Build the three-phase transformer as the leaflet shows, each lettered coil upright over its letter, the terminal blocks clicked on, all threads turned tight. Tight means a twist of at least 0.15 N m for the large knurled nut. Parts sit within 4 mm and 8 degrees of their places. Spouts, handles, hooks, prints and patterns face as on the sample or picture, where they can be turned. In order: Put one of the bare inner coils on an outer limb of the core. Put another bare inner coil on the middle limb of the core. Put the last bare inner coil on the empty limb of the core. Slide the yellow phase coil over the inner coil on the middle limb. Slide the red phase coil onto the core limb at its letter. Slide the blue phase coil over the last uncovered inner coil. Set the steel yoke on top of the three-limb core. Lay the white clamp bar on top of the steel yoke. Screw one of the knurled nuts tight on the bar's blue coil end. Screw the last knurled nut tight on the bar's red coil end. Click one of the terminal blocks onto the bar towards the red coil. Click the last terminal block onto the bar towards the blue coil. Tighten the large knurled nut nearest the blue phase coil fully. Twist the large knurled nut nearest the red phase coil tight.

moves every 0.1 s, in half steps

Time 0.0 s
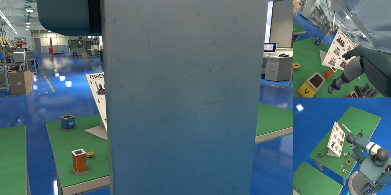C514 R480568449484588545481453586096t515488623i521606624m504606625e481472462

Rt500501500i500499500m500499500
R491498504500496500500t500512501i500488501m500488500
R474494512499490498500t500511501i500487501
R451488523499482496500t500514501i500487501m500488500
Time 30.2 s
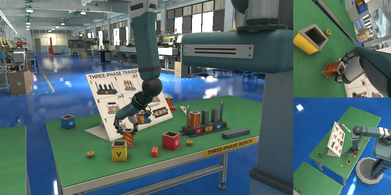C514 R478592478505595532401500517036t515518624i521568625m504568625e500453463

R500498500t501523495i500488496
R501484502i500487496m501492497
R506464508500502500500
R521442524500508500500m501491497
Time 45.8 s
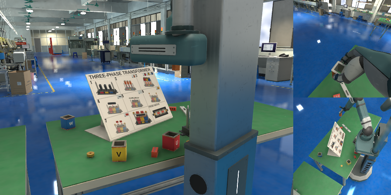C514 R546531617456584531573514567036t515518624i521569625m504568626e542417524

B494500505
B489500510
B485500514
B481500518
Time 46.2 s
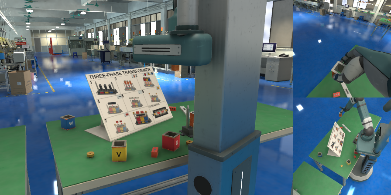C514 R544531614455584530572514569036t515518624i521569625m504568626e543417521

B477500522
B472499526
R499498498 B468499530
B464499533
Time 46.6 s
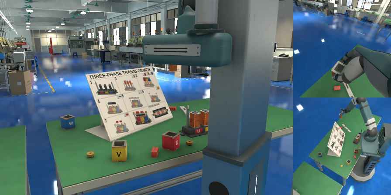C514 R539531606453584526566514574036t515518624i521569625m504568626e545417513

B460499536
B456498540
B453498544
B449498547
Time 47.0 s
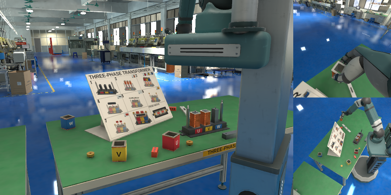C514 R534531592450584521558514581036t515518624i521569625m504568626e550417500

B446498549
B443497553
B440497556
R498498500 B436496558
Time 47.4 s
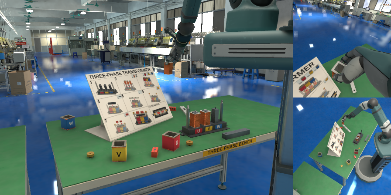C514 R529531574448584513545514588036t515518624i521569625m504568626e559417485

B434496560
B431496563
B429496564
Rt501521496 B427495566
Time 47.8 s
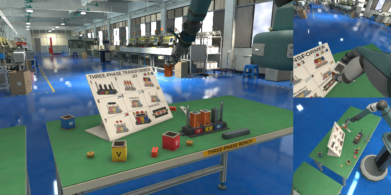C514 R528531553446584505531514594036t515518624i521569625m504568626e573417469

B426495569
B424495569
B423495570
R500500500 B421494572
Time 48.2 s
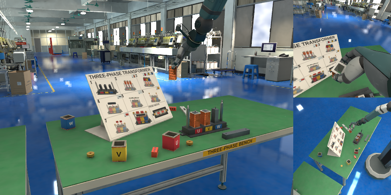C514 R531531525446584493509514599036t515518624i521569625m504568626e592417453

B420494573
B420494572
R500498500500500500500 B420494572
B420494573
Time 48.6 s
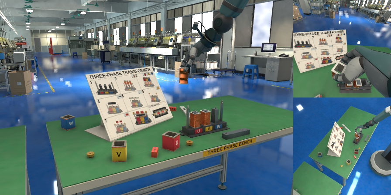C514 R540531498449584482488514598036t515518624i521569625m504568626e614417442

B420494573
B420494572
B420494572
B421494571
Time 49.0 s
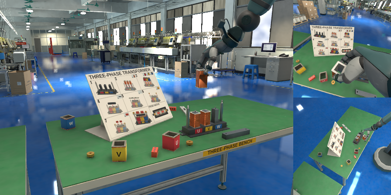C514 R552531477453584473470514594036t515518624i521569625m504568626e639417435

B422494570
R500500500 B424494568
B426495566
B427495564
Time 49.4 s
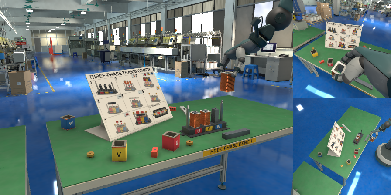C514 R572531454461584463449514585036t515518624i521569625m504568626e663417433

B429495561
B431496560
B434496557
B437496555
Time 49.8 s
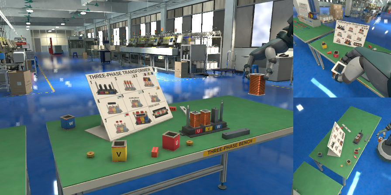C514 R589531443467584457436514575036t515518624i521569625m504568626e685417437

B440497553
R500498502 B442497548
B445498546
B449498544
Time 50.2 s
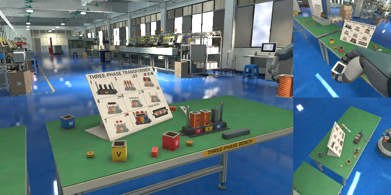C514 R608531433475584452424514564036t515518624i521569625m504568626e703417442

B453498540
B456498538
B459499533
B463499530
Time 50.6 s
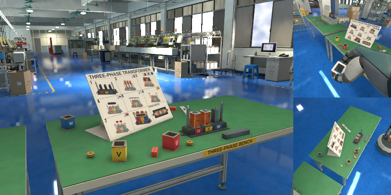C514 R623531428481584450417514554036t515518624i521569625m504568626e715417449

B468499527
R499500498 B472500524
B476500518
B480500516
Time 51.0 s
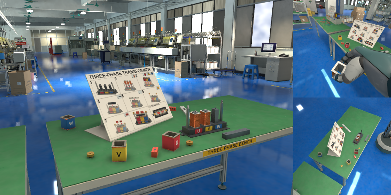C514 R634531426485584448413514547036t515518624i521569625m504568626e723417454

R500498502 B484500515
B489500511
R500500500 B493500507
B497500503
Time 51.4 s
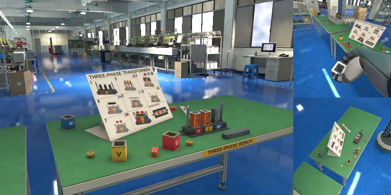C514 R638531427487584448411514544036t515518624i521569625m504568626e726417457

B500500495
B501500481
Rt503521496 B500500465
R500498502 B500500451
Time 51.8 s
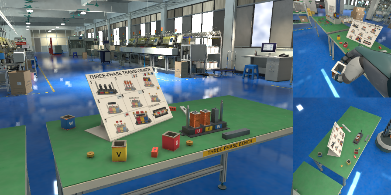C514 R635531434484584449414514549036t515518624i521569625m504568626e725417460

R499498504 B500500440
R500498502 B500500431
R500500500 B500500425
B500500421
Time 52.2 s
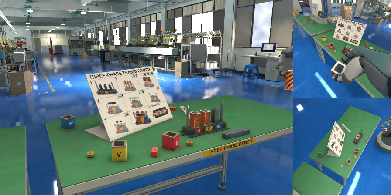C514 R629531466475584453424514564036t516518624i521569625m504568626e722417474

B500500421
B499500424
B499500431
B499500439
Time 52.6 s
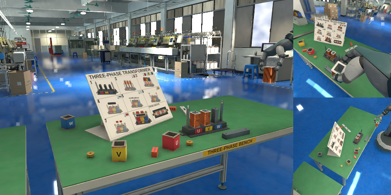C514 R628531502465584459440514579036t516518624i521569625m504568625e721417490

B500500450
B500500463
R500498498 B500500478
R500498498
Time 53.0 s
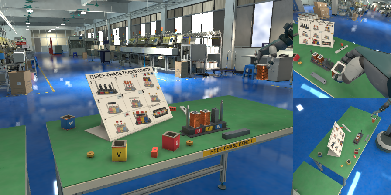C514 R631532521461584463449514585036t516518624i521569625m504568625e722417499

R500498498
hold
hold
hold
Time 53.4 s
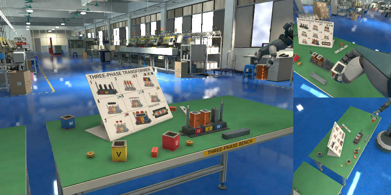C514 R631531521461584463449514585036t516518624i521569625m504568625e722417499

hold
R500502500
R500514500e500514500
R500528500e502530500
R502542499e502542499
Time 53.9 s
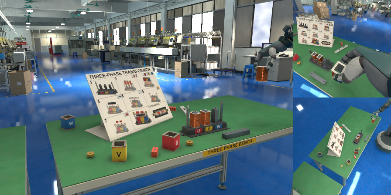C514 R631535521461584463449514585036t516518624i521569625m504568625e722420499

R500550498e498548500
R500554500e496550501
R500548500t501521496e498546501
R500542500e500542500
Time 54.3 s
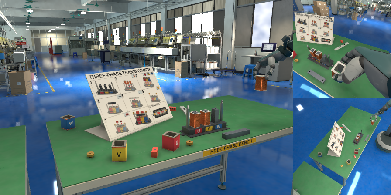C514 R631545521461584463449514585036t516518624i521569625m504568626e721430499

R502540500e500542500
R502542500e500542500
R500540500e502540500
R500540500e500542500
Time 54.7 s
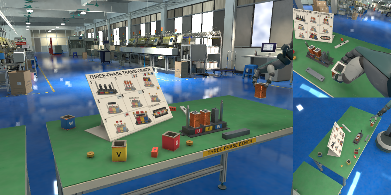C514 R632554521461584463449514585036t515518624i521568625m504568626e721439499

R500538500e502540499
R500542500e502542500
R500540500e502542499
R500540500e502542499
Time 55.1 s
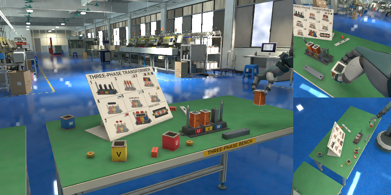C514 R631563521461584463449514585036t515518624i521568625m504568626e721447499

R500532500e507536498
R502520500e505526497
hold
hold
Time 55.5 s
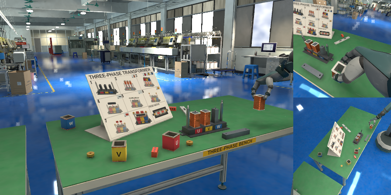C514 R632567521461584463449514585036t515518624i521568625m504568626e722453499

hold
hold
hold
R484488500
R464474503500498500500
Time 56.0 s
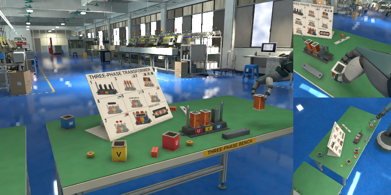C514 R631567521461584463449514585036t515518624i521568625m504568626e722453499

R438458507
R421448511500496500500
R406444511502496500500
R401446510502496500500
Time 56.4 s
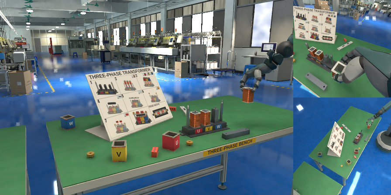C514 R615557523462585462447514584036t515518624i521568625m504568626e719456498

R397452509501496502500
R393462508501496502500
R391484507501496502500
R393510506501496502500
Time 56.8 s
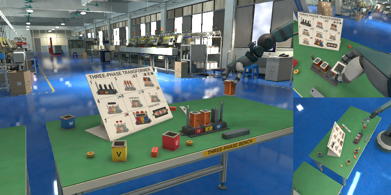C514 R594550525463585462444513582036t515518624i521568625m504568626e710470499

R417540503501496502500
R444560502
R471558501
R487544501
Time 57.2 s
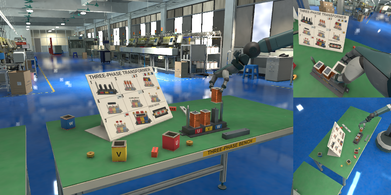C514 R581560525464585461443513581036t515518624i521568625m504568626e702495500

R496520499
R500506500
hold
hold
hold
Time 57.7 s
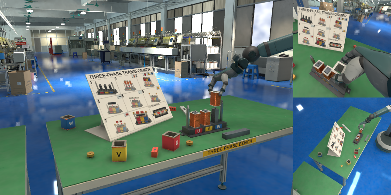C514 R580563525463585462443512581036t515518624i521568625m504568626e702497500

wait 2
R502510500
R502522500500500498500
R502528500
R500524500
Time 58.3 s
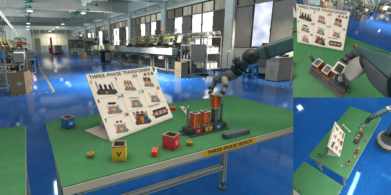C514 R581566525464585461443512581036t515518624i521568625m504568626e702500500

R502522499
R502528499
R500540500
R500554500
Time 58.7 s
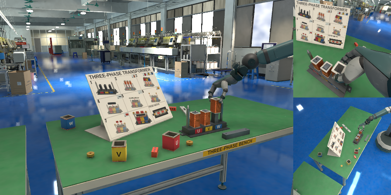C514 R581573525464585461443512581036t515518624i521568625m504568626e702505501

R500558500
R500552500
R502538500
R502522500
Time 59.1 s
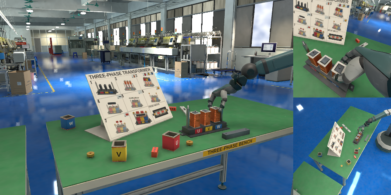C514 R581583526464585461443512581036t515518624i521568625m504568626e702516500

R500508500
R500502500
hold
hold
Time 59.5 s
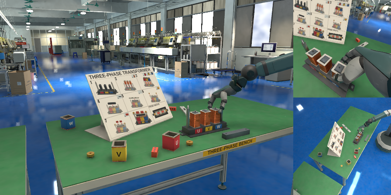C514 R581585526464585462443512581036t515518624i521568625m504568626e702518500

hold
Rt501511499i500493499m500495499
R500500500t499500500i500499500m500499500
Rt500498500i500502500m500502500
R498496500t500496500i500504500m500504500
R500480500t500491499i500512499m500514499
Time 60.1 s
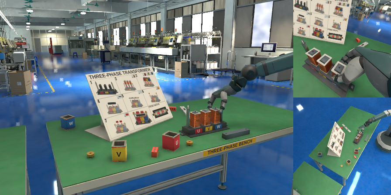C514 R581585526464585462443512581040t515515625i521570626m504569626e702519500

R503460503t500480499i500524500m500525499
R520440519500502500500t500485500
R544436538502504500500t500492500m500513500
R564444556502506499500
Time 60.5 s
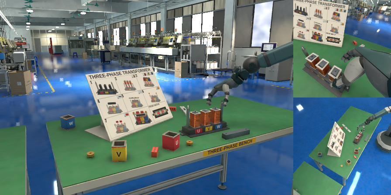C514 R585575529463585463444512582081t515498624i521594626m504594625e703498502

R578458565502508499500
R586470567503508497500
R588476566503508497500
R593482563503510497500
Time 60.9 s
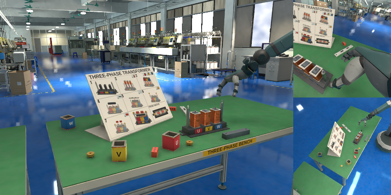C514 R599568541461586467449510585081t515499624i521595626m504595626e710477507

R594486561503510497500
R597488558505508497500
R597492556505508497500
R600494552505510497500
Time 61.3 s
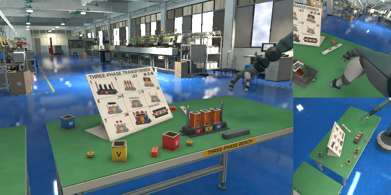C514 R618565553460587472454508589081t515499624i521595626m504595626e719464512

R601494549503510497500
R595496541503510497500
R582498533503508497500
R562500524503506497500
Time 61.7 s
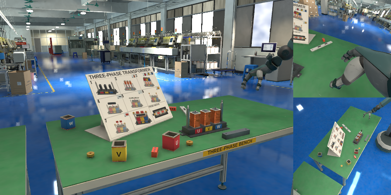C514 R640564563460589477461506592081t515499624i521595626m504595626e728455515

R541500517
R520500509
hold
hold
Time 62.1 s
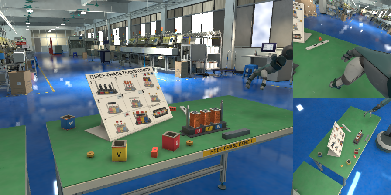C514 R645564565460589478463506593081t515499624i521595626m504595626e730453515

R500500500
hold
B502500500
B506500499
B511500499
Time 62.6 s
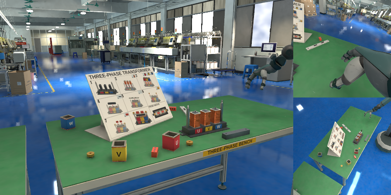C514 R644564565460589478463506593081t515499624i521595626m504595626e729453515

B516500499
B521500499
B525500499
B529500498
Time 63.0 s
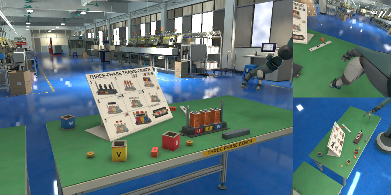C514 R637564561460589479463506593081t515499624i521595626m504595626e723453511

B534500498
B538500498
B542500498
B546500497
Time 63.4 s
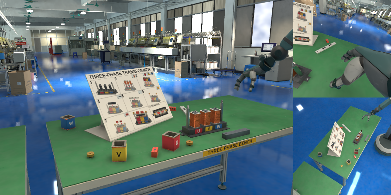C514 R624564553460589479464506593081t515499624i521595626m504595626e710453504

B550500497
B554500496
B557500496
B560500496
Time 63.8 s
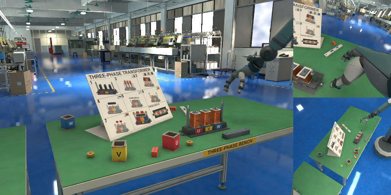C514 R605564544460589479465506593081t515499624i521595626m504595626e691453494

B563500496
B566500495
B569500495
B571500495
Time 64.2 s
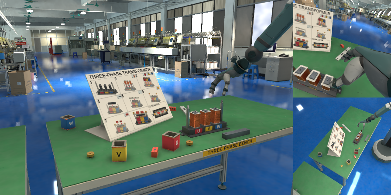C514 R582564532460589480466506594081t515499624i521595626m504595626e669453481

B573500495
B575499495
B577499495
B578500496
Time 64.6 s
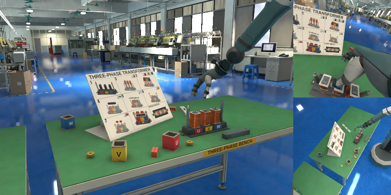C514 R560564521459589480467506594081t515499624i521595626m504595626e642453467

B579500497
B580500495
B581499494
B581500495
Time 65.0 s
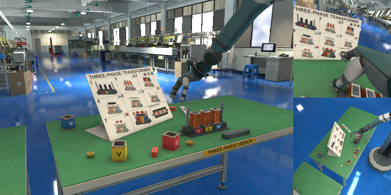C514 R529564506459589481469506595081t515499624i521595626m504595626e614453453

B580500496
B580500496
B579499494
B579499494
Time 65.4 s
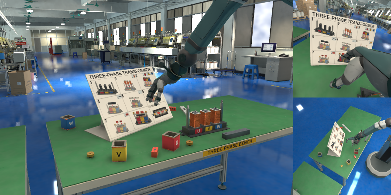C514 R504564494459589481470506595081t515499624i521595626m504595626e585453439

B577499496
B576500497
B574500496
B573500495
